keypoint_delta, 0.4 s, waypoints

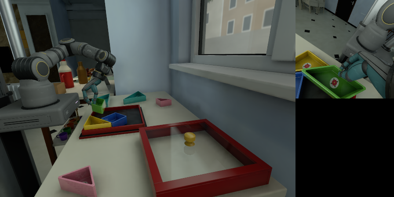R -263 204 635, 16 95 -27, -98 12 -17, 0, tips 13 32 104, 19 43 104, 3 43 105. Base. Camera 1089, -2 29 96, 100 5 0

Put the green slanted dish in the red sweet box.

R499530499501500501501500501t504525487i497487494m501491495 B500500500
